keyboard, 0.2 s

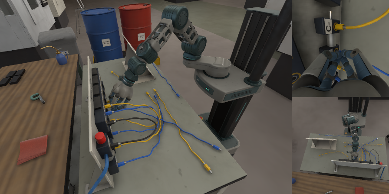R -204 533 555, -55 81 -20, 79 41 -46, 1, tips 0 -7 158, 15 0 160, 0 13 160, -9 0 159. Base. Camera 632, -4 65 76, 100 6 0

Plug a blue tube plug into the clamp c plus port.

> a5 s3 x1
